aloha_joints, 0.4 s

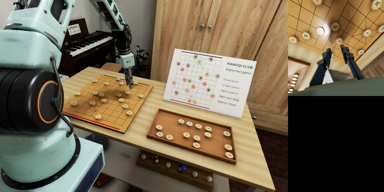R joints -18 47 -15 90 6 39 50, 610 42 863, 12 -11 -99, 73 69 1, 35. Torso joints 364. Base. Camera -115 -260 1306, 80 23 -55, 32 -95 6
[-0.314, 0.818, -0.262, 1.562, 0.099, 0.679, 0.881, 0.26, 0.364, 0.000, 0.000, 0.000]

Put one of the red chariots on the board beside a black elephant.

[-0.279, 0.721, -0.413, 1.803, 0.271, 0.664, 1.238, 0.26, 0.364, 0.000, 0.000, 0.000]
